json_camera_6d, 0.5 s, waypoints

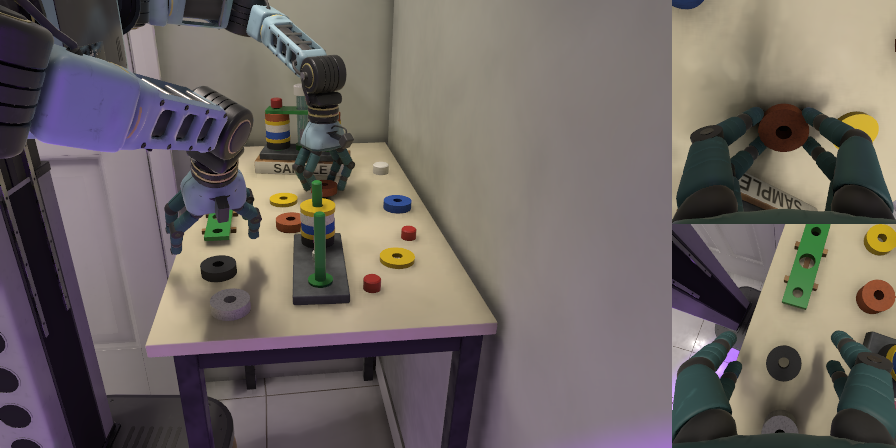R -185 8 791, -20 57 80, 91 -18 36, 99, tips 19 -58 131, 19 57 132, -19 58 131, -19 -58 131. L -25 -81 1078, 0 90 44, -84 24 -49, 38, tips 19 25 131, 19 -29 131, -19 -26 131, -19 29 131. Base. Camera 424, 0 -90 -44
{"right": {"position": [-0.185, 0.008, 0.791], "rotation": [-0.353, -0.800, 0.486, 0.914, -0.184, 0.362], "gripper": 0.099, "thumb": [0.019, -0.058, 0.131], "index": [0.019, 0.057, 0.132], "middle": [-0.019, 0.058, 0.131], "ring": [-0.019, -0.058, 0.131]}, "left": {"position": [-0.025, -0.081, 1.078], "rotation": [0.548, 0.367, -0.752, -0.837, 0.236, -0.494], "gripper": 0.038, "thumb": [0.019, 0.025, 0.131], "index": [0.019, -0.029, 0.131], "middle": [-0.019, -0.026, 0.131], "ring": [-0.019, 0.029, 0.131]}, "base": [0.000, 0.000, 0.000]}

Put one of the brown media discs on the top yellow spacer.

{"right": {"position": [-0.186, 0.028, 0.800], "rotation": [-0.374, -0.792, 0.483, 0.903, -0.193, 0.383], "gripper": 0.099, "thumb": [0.019, -0.058, 0.131], "index": [0.019, 0.058, 0.131], "middle": [-0.019, 0.058, 0.131], "ring": [-0.019, -0.058, 0.131]}, "left": {"position": [-0.027, -0.109, 0.971], "rotation": [0.548, 0.367, -0.752, -0.837, 0.237, -0.494], "gripper": 0.021, "thumb": [0.019, 0.018, 0.129], "index": [0.019, -0.015, 0.128], "middle": [-0.019, -0.013, 0.128], "ring": [-0.019, 0.015, 0.128]}, "base": [0.000, 0.000, 0.000]}
